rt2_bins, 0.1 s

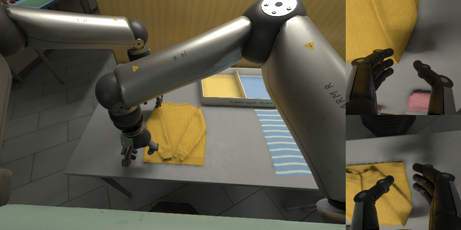R 345 129 57, -1 0 -100, 1 100 0, 38, tips 0 -28 144, 23 27 147, 0 27 146, -23 27 147. L 585 129 67, 1 -6 -100, 0 100 -6, 40, tips 0 29 145, 23 -28 147, 0 -28 146, -23 -28 147. Base. Head 3 52. Camera 130 5 559, 61 3 -79, 5 -100 0

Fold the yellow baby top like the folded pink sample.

0 129 129 124 128 128 128 178 128 128 128 128 128 128 128 128 128 128 128 128 128 126 123 126 128 128 174 128 128 128 128 128 128 128 128 128 128 128 128 128 128 128 128 128
